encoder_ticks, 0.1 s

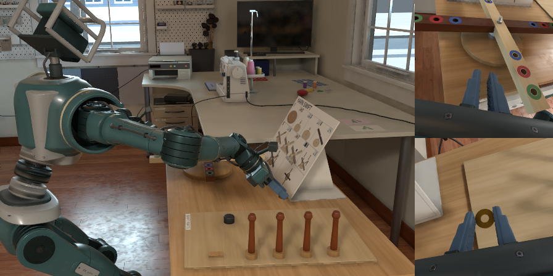R joints 83 78 -99 107 -142 63 83, 513 -487 79, 56 -42 -71, -58 -81 1, 28. L joints 18 47 -27 121 -115 50 -13, 462 121 87, 50 -69 -52, -80 -59 1, 12. Torso joints 264. Base. Camera -391 -1362 625, 56 78 -29, 81 -59 -1
2991,2931,922,3261,430,2766,2990,28,2250,2581,1739,3429,743,2615,1895,12,264,0,0,2048

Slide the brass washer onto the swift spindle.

3021,2908,892,3330,418,2771,2987,0,2250,2582,1740,3429,743,2615,1895,12,264,0,0,2048
